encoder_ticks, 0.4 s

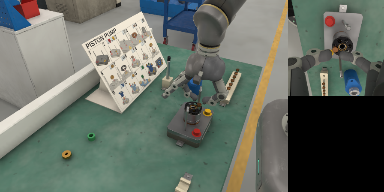R joints 74 15 40 142 -29 32 -16, 323 -192 136, 0 0 -100, 99 -14 0, 15, tips 0 -21 158, 30 112 167, 0 18 161, -30 111 168. Torso joints 840. Base. Camera 270 418 609, 30 -73 -61, -93 -37 -1
2889,2215,2503,3667,1715,2416,1863,15,0,-21,158,30,112,167,0,18,161,-30,111,168,840,0,0,2048

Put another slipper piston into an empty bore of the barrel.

2928,2189,2523,3659,1751,2445,1803,14,0,-20,157,30,124,157,0,18,160,-30,124,158,840,0,0,2048
